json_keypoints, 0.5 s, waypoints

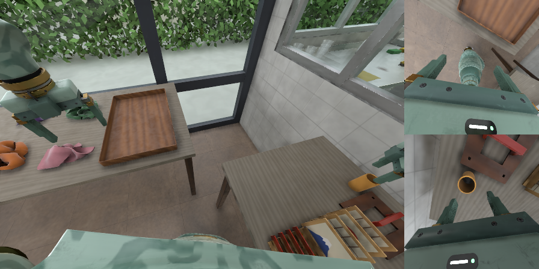R 397 -632 934, -1 0 -100, -84 54 0, 68. L 349 364 1137, 0 0 -100, 57 -82 0, 110. Base. Camera 129 6 1410, 64 5 -77, 8 -100 0
{"right": {"points": [398.2, -631.4, 1054.4, 434.7, -655.5, 934.3, 360.1, -608.2, 934.5]}, "left": {"points": [349.0, 364.5, 1256.6, 385.9, 310.9, 1136.7, 311.7, 417.6, 1136.5]}, "base": [0.0, 0.0, 0.000]}

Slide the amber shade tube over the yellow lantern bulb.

{"right": {"points": [392.5, -652.4, 1040.5, 428.9, -676.7, 920.4, 354.3, -629.4, 920.7]}, "left": {"points": [349.2, 364.6, 1256.5, 386.1, 310.9, 1136.5, 311.9, 417.7, 1136.4]}}
